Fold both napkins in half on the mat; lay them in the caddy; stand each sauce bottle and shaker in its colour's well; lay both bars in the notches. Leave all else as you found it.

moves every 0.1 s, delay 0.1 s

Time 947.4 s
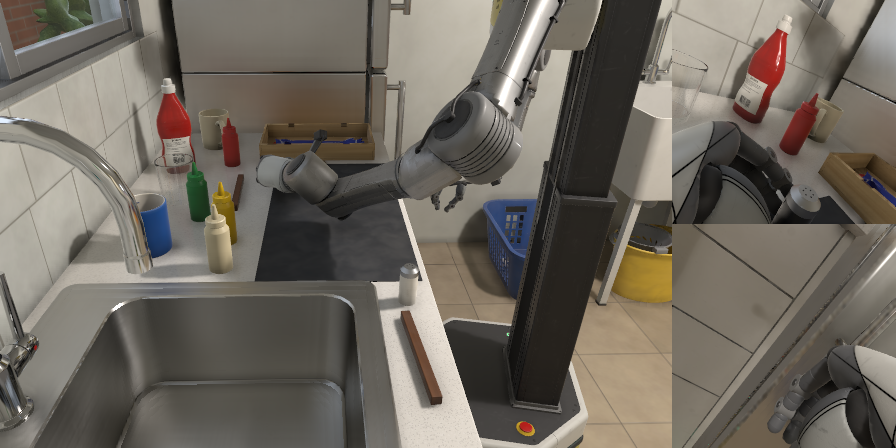C528 R586681624474597505405474516015t516535635i525566635m507566635r489566631e647566656 L473610523519548586597507475030t515472634i526426635m507427636r489454560e550556424

Lr500501506
Lr500501506
Lr500501505
Lr500501504
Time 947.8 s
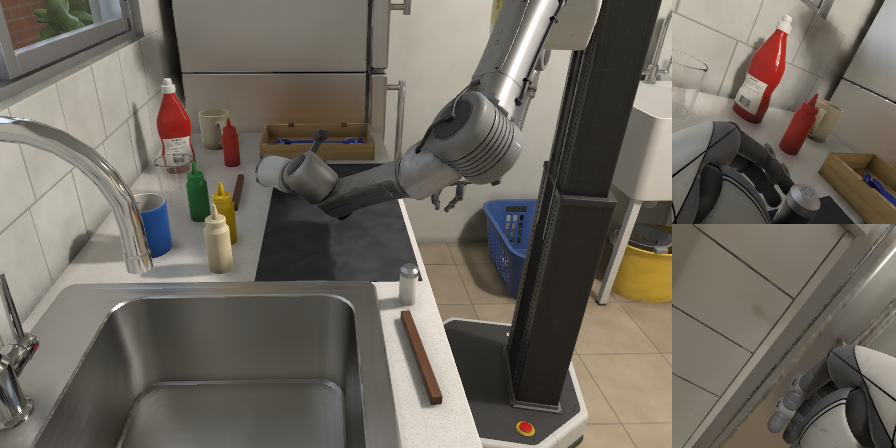C528 R586681624474597505405474516015t516535635i525566635m507566635r489566631e647566656 L473610523519548586597507475042t514478634i526420635m507420636r489455568e550556424

Lr500501502
hold
hold
L499492493
L498485487
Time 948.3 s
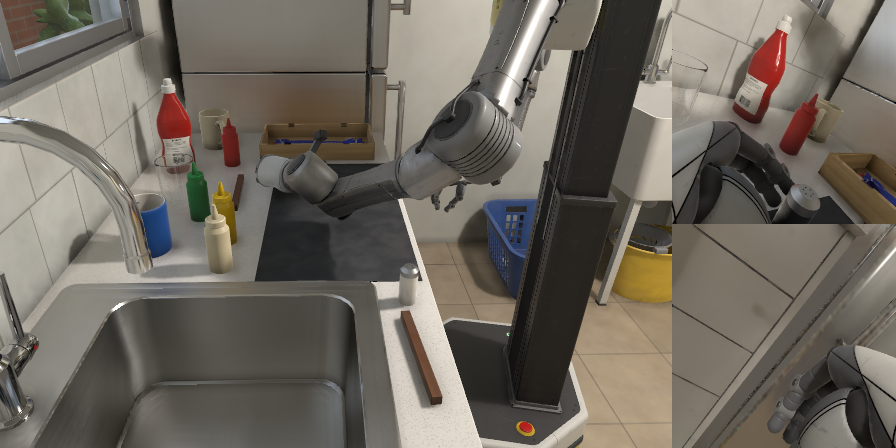C528 R586681624474597505405474516015t516535635i525566635m507566635r489566631e647566656 L473609523519548586597507475042t514478634i526420635m507420636r489457571e550556424

L497481484
L497479484
L498474488e500483487
L499470492
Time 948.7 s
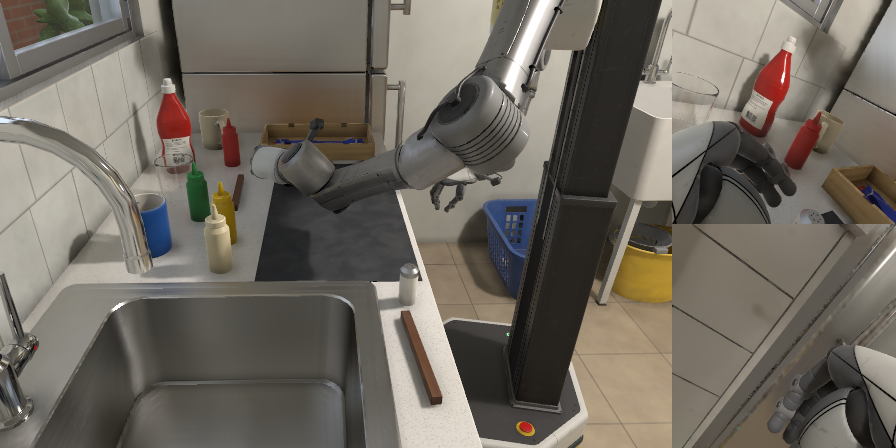C528 R586681624474597505405474516015t516535635i525566635m507566635r489566631e647566656 L471601516518548586597507475042t514478634i526420635m507420636r489457571e550549419

L500474496
L501479499
L502488500
hold
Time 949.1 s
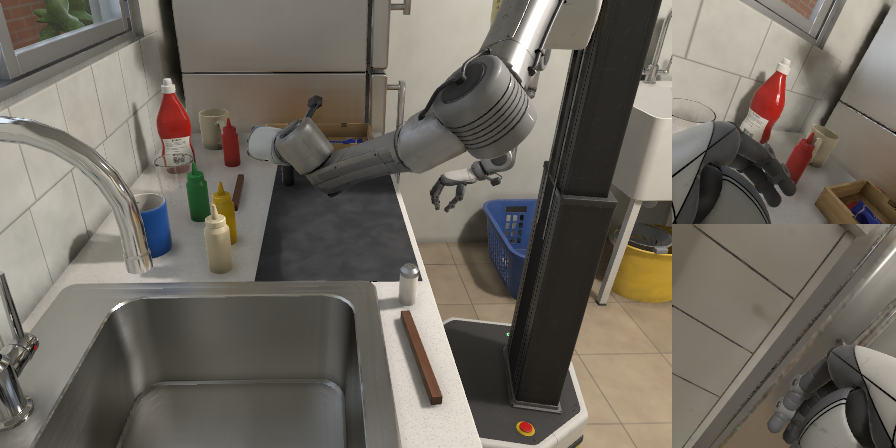C528 R586681624474597505405474516015t516535635i525566635m507566635r489566631e647566655 L471590514518548586597507475042t514478634i526420635m507420636r489457571e549542414

hold
hold
hold
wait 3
L501498502496501501500
